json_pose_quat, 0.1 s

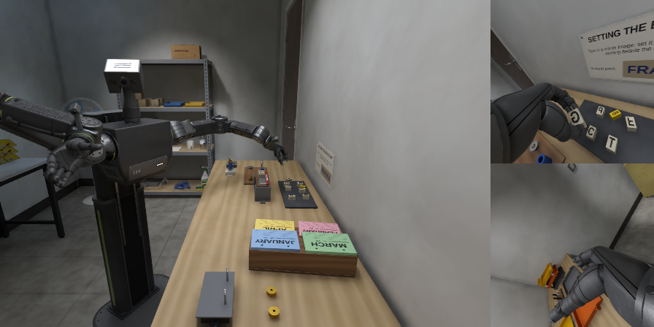R 436 -428 408, 99 -15 2, -13 -92 -38, 81, tips 13 -10 103, 18 89 104, 3 90 105, -11 90 102, -24 88 86. L 479 571 157, 36 4 -93, -10 -99 -8, 26, tips 13 -20 104, 20 -58 105, 5 -58 105, -8 -34 50, -18 -34 45. Base. Camera 1015 -708 566, -49 82 -29, 86 52 0
{"right": {"position": [0.436, -0.428, 0.408], "rotation": [0.084, -0.676, 0.186, -0.708], "gripper": 0.081, "thumb": [0.013, -0.010, 0.103], "index": [0.018, 0.089, 0.104], "middle": [0.003, 0.090, 0.105], "ring": [-0.011, 0.090, 0.102], "little": [-0.024, 0.088, 0.086]}, "left": {"position": [0.479, 0.571, 0.157], "rotation": [0.031, -0.981, 0.055, -0.181], "gripper": 0.026, "thumb": [0.013, -0.020, 0.104], "index": [0.020, -0.058, 0.105], "middle": [0.005, -0.058, 0.105], "ring": [-0.008, -0.034, 0.050], "little": [-0.018, -0.034, 0.045]}, "base": [0.000, 0.000, 0.000]}

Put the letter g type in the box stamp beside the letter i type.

{"right": {"position": [0.437, -0.428, 0.408]}, "left": {"position": [0.462, 0.541, 0.157], "rotation": [0.020, -0.968, 0.167, -0.185], "gripper": 0.011, "thumb": [0.013, -0.028, 0.102], "index": [0.019, -0.053, 0.104], "middle": [0.005, -0.054, 0.103], "ring": [-0.008, -0.035, 0.048], "little": [-0.018, -0.034, 0.043]}}
